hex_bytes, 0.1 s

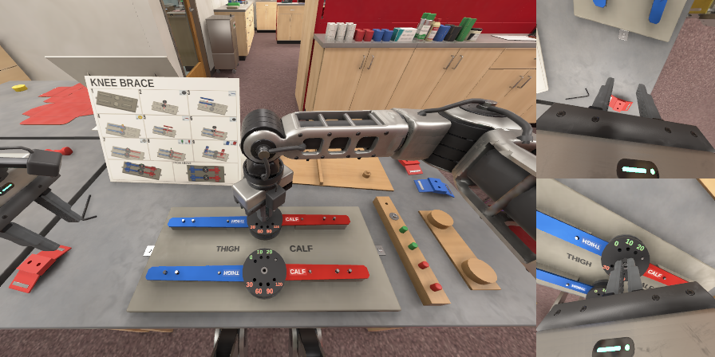R -8 357 222, 0 100 0, 77 0 64, 8. L -350 277 141, 0 100 0, 1 0 -100, 40. Base. Head 0 47. Camera 428, 0 73 68, 100 0 0

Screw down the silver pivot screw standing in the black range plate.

800800800803801A9DFFF800800800800800800A20800800800800800
